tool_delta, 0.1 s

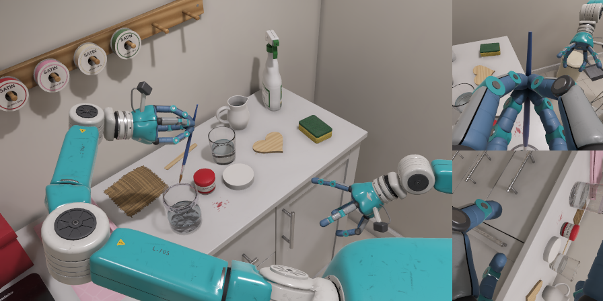R 188 817 649, -79 61 1, -42 -55 72, 120, tips 0 -41 123, 93 0 111, 0 92 112, -43 0 123. L -128 578 731, 89 31 32, 45 -69 -57, 1, tips 0 7 123, 7 0 123, 0 -7 124, -9 0 123. Camera 895, -5 67 74, 100 8 0

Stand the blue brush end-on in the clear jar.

Rt500500500i499500500m500500500r500500500 L489488505500500500499t500492495i488500493m500516491r514500492
